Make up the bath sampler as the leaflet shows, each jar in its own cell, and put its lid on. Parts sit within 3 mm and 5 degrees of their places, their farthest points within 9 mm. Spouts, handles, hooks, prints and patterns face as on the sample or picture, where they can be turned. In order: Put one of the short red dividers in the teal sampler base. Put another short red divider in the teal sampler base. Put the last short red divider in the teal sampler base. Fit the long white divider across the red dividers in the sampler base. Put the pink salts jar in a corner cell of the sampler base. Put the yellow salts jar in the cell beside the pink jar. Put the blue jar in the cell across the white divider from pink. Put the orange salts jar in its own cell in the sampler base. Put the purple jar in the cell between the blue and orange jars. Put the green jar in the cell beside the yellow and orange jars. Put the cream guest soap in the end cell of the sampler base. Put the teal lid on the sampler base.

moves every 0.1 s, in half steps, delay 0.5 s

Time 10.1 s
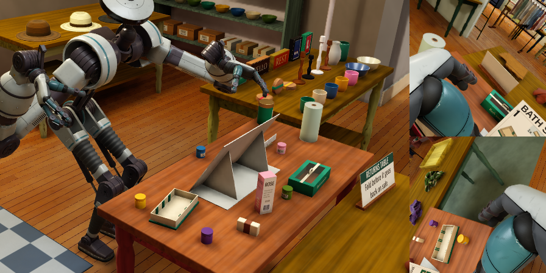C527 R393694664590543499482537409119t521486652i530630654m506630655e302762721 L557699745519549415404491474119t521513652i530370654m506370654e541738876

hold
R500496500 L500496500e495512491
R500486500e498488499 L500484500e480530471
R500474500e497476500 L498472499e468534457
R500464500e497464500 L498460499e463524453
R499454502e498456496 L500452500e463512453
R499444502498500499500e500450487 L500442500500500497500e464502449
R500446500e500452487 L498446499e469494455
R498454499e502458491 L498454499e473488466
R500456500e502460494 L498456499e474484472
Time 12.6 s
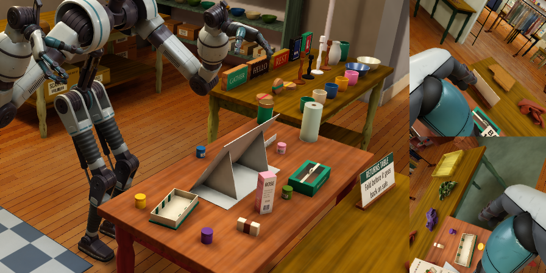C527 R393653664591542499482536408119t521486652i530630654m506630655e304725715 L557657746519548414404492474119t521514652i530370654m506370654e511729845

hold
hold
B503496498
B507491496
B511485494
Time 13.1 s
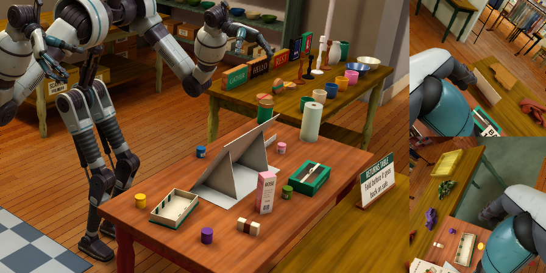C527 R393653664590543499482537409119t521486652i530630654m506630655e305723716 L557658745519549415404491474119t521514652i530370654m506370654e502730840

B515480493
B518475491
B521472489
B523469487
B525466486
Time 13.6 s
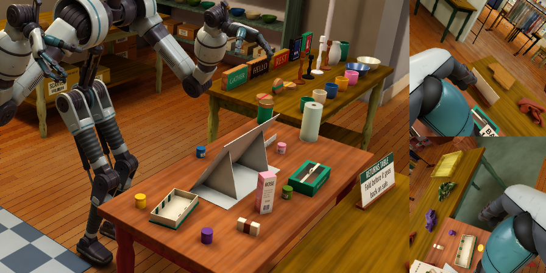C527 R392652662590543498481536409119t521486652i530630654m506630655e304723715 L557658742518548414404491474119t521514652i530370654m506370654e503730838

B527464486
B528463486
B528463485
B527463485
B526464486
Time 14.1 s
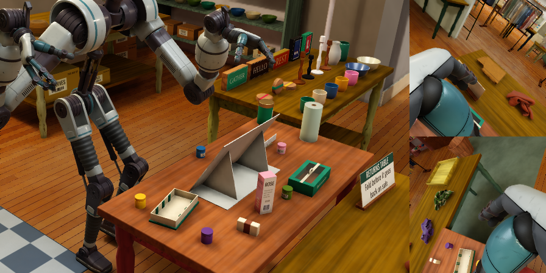C527 R388652643590543495478536410119t521486652i530630654m506630655e302723701 L555658717515549414403491478119t521514652i530370654m506370654e505730817

B524467487
B522470488
B520473490
B517477491
B513482493
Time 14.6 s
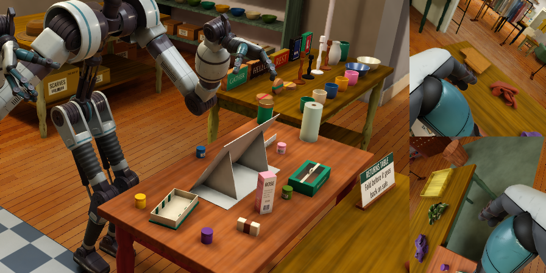C527 R381652618590543490473537411119t521486652i530630654m506630655e298723681 L552658683510549413402491483119t521514652i530370654m506370654e508730786

B510487495
B506492497
hold
hold
hold
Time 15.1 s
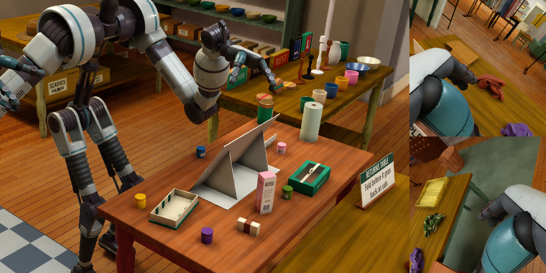C527 R375653600589543487469537412119t521486652i530630654m506630655e295723666 L548658658507549413401491487119t521514652i530370654m506370654e508730761

hold
hold
hold
E512504
E539513
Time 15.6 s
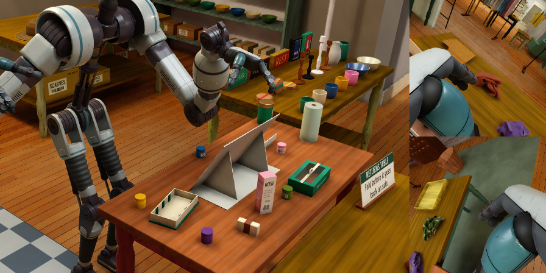C527 R373652597589543486469537412119t521486652i530630654m506630655e293723662 L547658654506549413401491488119t521514652i530370654m506370654e508730755

E571523
E594531
E598532
E579526
hold
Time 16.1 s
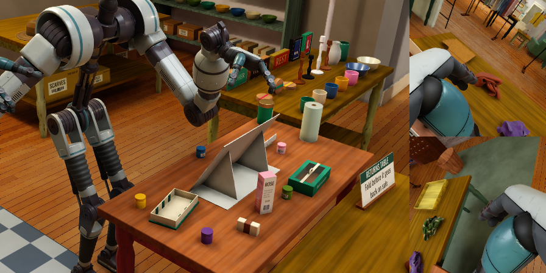C527 R373652597589543486469537412119t521486652i530630654m506630655e293723662 L547658653506549413401491488119t521514652i530370654m506370654e508730755

hold
hold
hold
hold
hold
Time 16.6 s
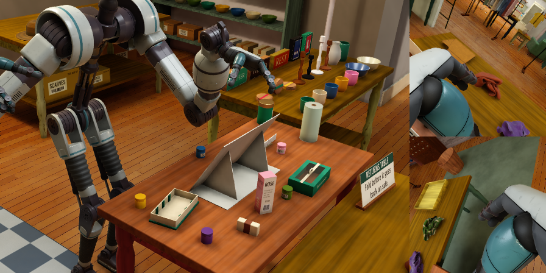C527 R373652597589543486469537412119t521486652i530630654m506630655e293723662 L547658653506549413401491488119t521514652i530370654m506370654e508730755

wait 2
Li498500500m500515500
Li495500500m500548488
Li493500499m502569459
Li494500499m503555442
Lm503526454
hold
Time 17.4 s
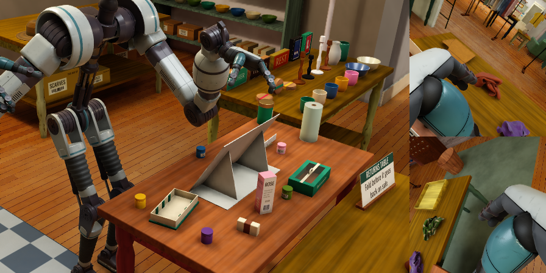C527 R373652597589543486469537412119t521486652i530630654m506630655e293723662 L547658653506549413401491488119t521514652i530370654m506370654e508730755

Lm500501494
Lm500500498
hold
hold
Ri499500500m500498500
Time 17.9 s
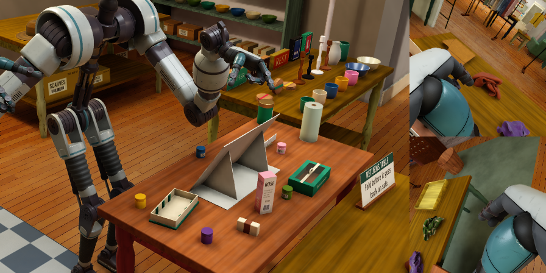C527 R373652597589543486469537412119t521486652i530630654m506630655e293723662 L547658653506549413401491488086t521514652i522371653m509445596e508730755

Ri497500500m500476498
Ri494500500m500446482
Ri493500499m502434454
Rm503452449
Rm502479463
Rm501495485
Rm500498492
Rm500500494
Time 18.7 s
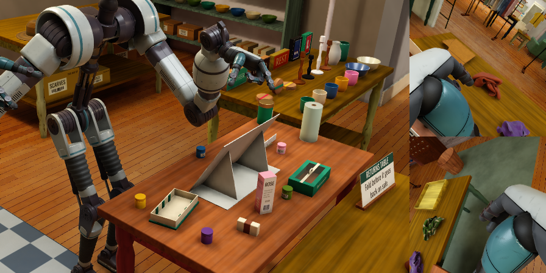C527 R373652597589543486469537412115t521486652i528629654m506615654e293723662 L547658653506549413401491488086t521514652i522371653m509445593e508730755

Rm500500496
hold
Rt500503501i499496501 L505500504502500499500t500497501i500511502
Rt500506501i499493500 L510502513506502499500t500493501i500514502e525488522
Rt500509501i500490500 L521504527514504496500t500490501i500515501e556472550
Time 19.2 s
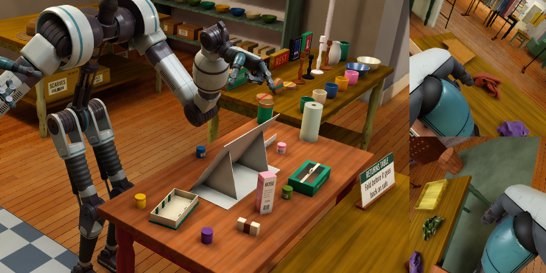C527 R373652597589543486469537412083t521486652i522626654m508555598e293723662 L547658653506549413401491488086t521514652i522371653m509445593e508730755

Rt500511500i500491499 L537504546520508495500t500490500i500511500e585452580
Rt500511500i500491500 L545510564527510495500t500490500i500511500e588446592
Rt500511500i500495500 L548512576532512495500t500490500i500506500e569452584
Rt500510500i500495500 L545514583534514494500t500489500i500504500e551462577
Rt500506500i500496500 L540520586535516496500t500496500i500504500e540468579
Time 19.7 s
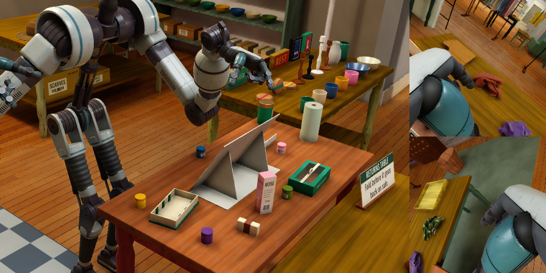C527 R373652597589543486469537412078t522489653i521621655m508554593e293723662 L548658654506550414401492488078t522511653i522380654m509445593e510729757

Rt500505500i500496500 L535528589535516496500t500487501i501515500m500500497
Ri500497500 L533534590533516497500t500498500i499500500m500500499
Rt500512500i501488500m500500497 L529540587531516498500t500497500i500499500
Rt500501500i500499500m500500499 L521540578527514498500t500502499i499492500m500500502
Ri500502500m500500501 L514534562521510499500m500500501e508488572
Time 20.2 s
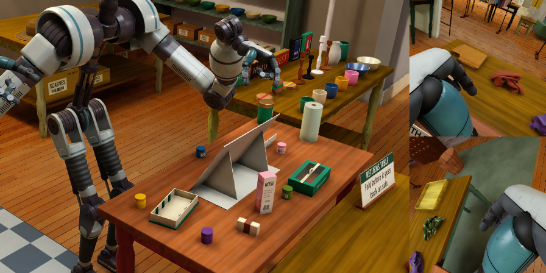C527 R374652598589543486469537412055t522506653i521608655m508554593e294723662 L559662672502570429400499496054t522494653i522394654m509445593e528717779

L509526542514506501500e513474569
Rm500500501 L506514522507504500500e515472552
L503506510503502501500
L501502502
hold
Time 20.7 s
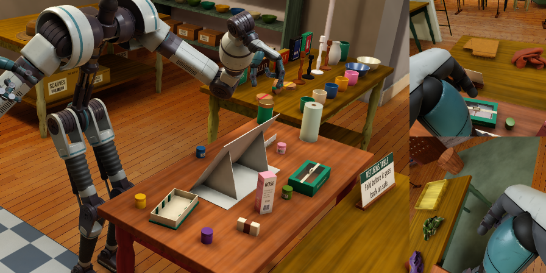C527 R373652597589543486469537412041t522515653i522599655m508554592e294723662 L566671694497586450400502510046t522488653i522399655m509446592e534713800

hold
R504506491498498504500t500504500i500497500 L502508511504502500500t500495500i500503500
R509514480492494507500t500508500i500493500 L504518523509504499500t500491500i500507500
R517526466488490512500t500511500i500490500 L507534543513508499500t499489500i500510500
R526536454485488518500t500504500i500495500 L509548558518512499500t500489500i501511500
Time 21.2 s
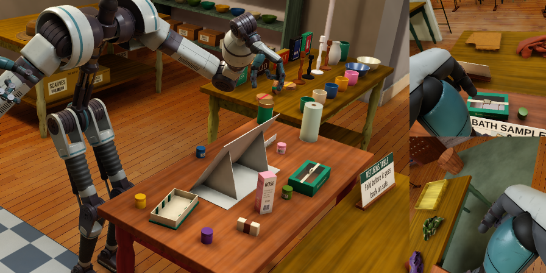C527 R373652598589543486469537412047t522512653i522604655m508554593e293723662 L568676702495591458401501514048t522488653i521396655m509446593e536709811

R534544447481486523500t500503500i500496500 L510560571521512499500t500490500i501511500
R537548445478484525500i500497500 L510566575522512501500t500491500i501511500
R540550446479482527500t500510499i501488499m500500497 L506570576523514503500t500492500i501511500
R541550448480484528500t500501500i500499500m501500500 L506572576523514503500t500492500i501511500
R543552451480484528500t499500500m500500501 L505574574520514502500t500491500i500505500
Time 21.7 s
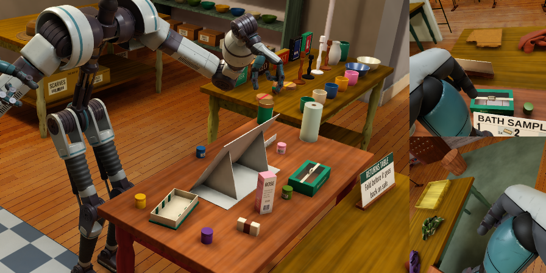C527 R375656593588547488471531409037t522518653i522597655m508554593e293723663 L569680707494593464402501517037t522481653i521402655m509446593e536709816

R545550454479484527500 L504576572520514502500t500498500i501505500
R545548459480484526500t500499500e487470482 L503578571520512502500t500498500i501505500
R546546461481484527500 L501582567518512503500t500497500
R548546464480482528500 L500586563516512504500i500505500e468484571
R548544467480482528500 L501586560516512504500t500496500i500504500
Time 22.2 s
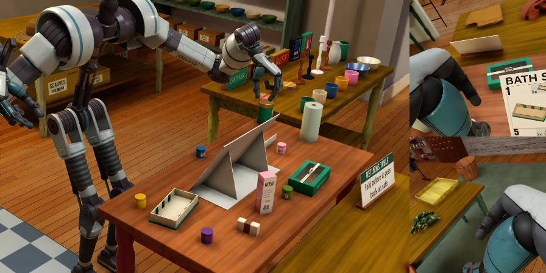C527 R385669579576565491481508402025t522526653i522588654m509554591e291720661 L571698728491598484404496529014t521467653i523419655m509446593e530709838

R547542470482484529500 L500590554515510502500t500496500
R548540471482484529500 L497594546513510502500t500496500
R549538473481482527500 L499592529t500496500
R547536474481482527500 L500586512503502501500t500499500i500502500
R547534477481484527500e504440456 L499566503t500493498i501509498m500500498
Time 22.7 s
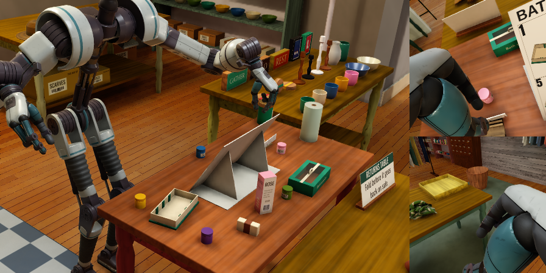C527 R396683568558581489498488401030t521523653i522593655m508554593e288711655 L571720747488599502409488539005t522461653i524427655m509446593e522706859

R548532478482484529500 L499542498t500498500i500501500m499500500
R547530481482482529500 L500520500i500498500m500500501
R545526482481482527500 Lm500500501
R542524484483484526500
R538520489486486523500
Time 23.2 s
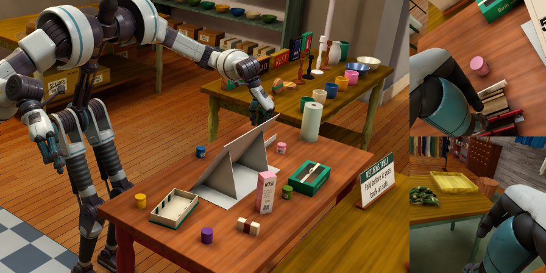C527 R408694560537591482520474405030t521523653i522593655m508554593e288698644 L571745757486598513412482544000t522456653i524430655m509446593e514707868

R528512492489490516500
R518508494493494511500
R508502498
R502500499
hold
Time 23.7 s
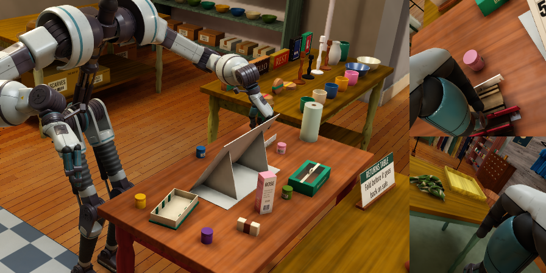C527 R419702554515595471542468415030t521523653i522593655m508554593e292680631 L571750757486598513412482544000t522454653i525430655m508446593e512709869

hold
L499508498
L499518498
L499522498
L499520498
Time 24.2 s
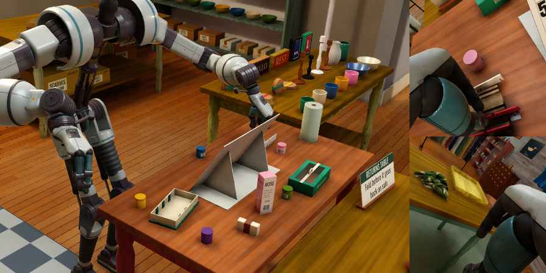C527 R423704552508594466549467419030t521523653i522593655m508554593e295672626 L571750757486598513412482544000t522454653i525430655m508446593e512709869

L499518498
L500518500
L500518500
L500516500
hold
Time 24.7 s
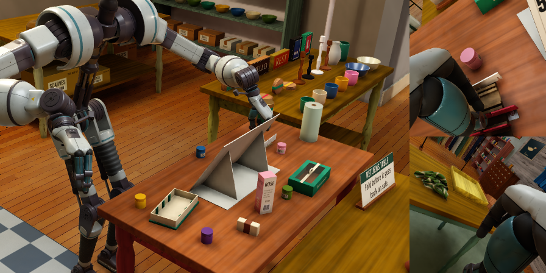C527 R423704552508594466549467419030t521523653i522593655m508554593e295672626 L571753757486598513412482544000t522454653i525430655m508446593e512710868

hold
L498502501t500499500
Lt500496500i500503501
hold
Lt499496500i500504500
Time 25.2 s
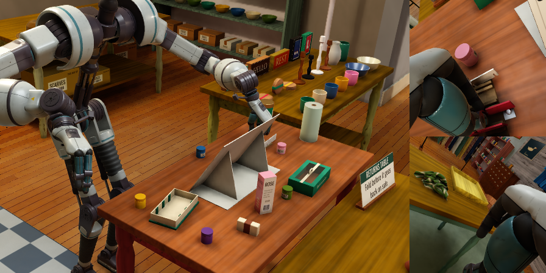C527 R423704552508594466549467419030t521523653i522593655m508554593e295672626 L571758757486598513412482544000t522454653i525431654m508446593e511711868

Lt500496498i501504498m500500499
Lt501491497i502509496m500500496
L500500500t502487495i503514494
L500488500m500500496
L500472500i502514495m500500496
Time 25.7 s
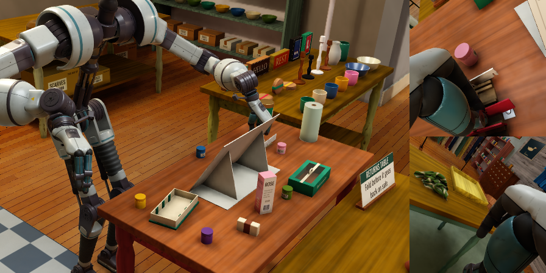C527 R423704552508594466549467419030t521523653i522593655m508554593e295672626 L570758757487598513412482544000t522452653i525432656m508446593e510711868

L500454500500502500500m500500496
L498442497498504501500m500500496
L494428490497510499500m500500496
L483418480498518497500
L466424459495524491500m500500496
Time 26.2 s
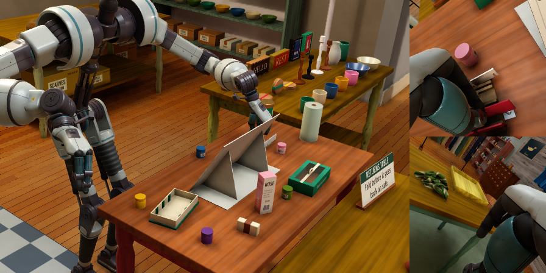C527 R423704552508594466549467419030t521523653i522593655m508554593e295672626 L571757757486598513412482544000t522450653i526433655m508445589e511711868

L453440444491526485500
L447462439486524480500
R500500500 L447480439481520476500t502488496m500499498
L449492442480518475500
L450496444479518473500
